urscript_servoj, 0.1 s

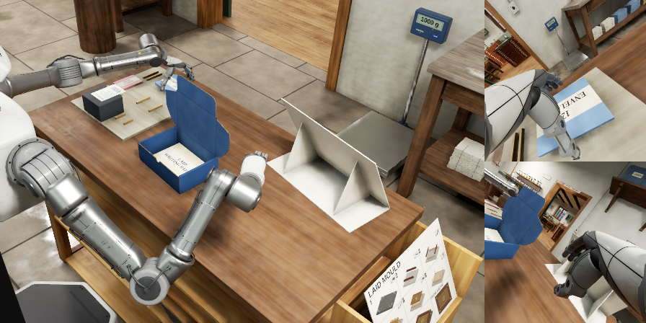R joints 11 47 38 113 86 -80 -22, 562 -511 190, 47 29 -84, 71 44 55, 64, tips 12 11 134, 25 91 136, 6 91 136, -12 91 131. L joints 69 29 -47 47 53 -58 26, 902 230 43, 0 -7 -100, -100 6 0, 104, tips 7 23 126, 25 -126 127, 7 -126 127, -11 -126 123. Torso joints 677. Base. Camera -332 -1278 1189, 58 52 -63, 70 -72 5
servoj([0.1946, 0.8281, 0.6655, 1.9756, 1.5091, -1.3966, -0.3778]) # right
rq_move(97) # right
set_thumb([0.012, 0.011, 0.134]) # right
set_index([0.025, 0.091, 0.136]) # right
set_middle([0.006, 0.091, 0.136]) # right
set_ring([-0.012, 0.091, 0.131]) # right
servoj([1.2068, 0.5118, -0.8252, 0.8246, 0.9184, -1.0089, 0.4592]) # left
rq_move(0) # left
set_thumb([0.007, 0.023, 0.126]) # left
set_index([0.025, -0.126, 0.127]) # left
set_middle([0.007, -0.126, 0.127]) # left
set_ring([-0.011, -0.126, 0.123]) # left
set_torso([0.677])
set_base([0.000, 0.000, 0.0000])

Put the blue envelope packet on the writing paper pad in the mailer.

set_index([0.025, 0.090, 0.135]) # right
servoj([1.1990, 0.5018, -0.8271, 0.8087, 0.9130, -0.9883, 0.4551]) # left
set_base([0.000, 0.000, 0.0002])
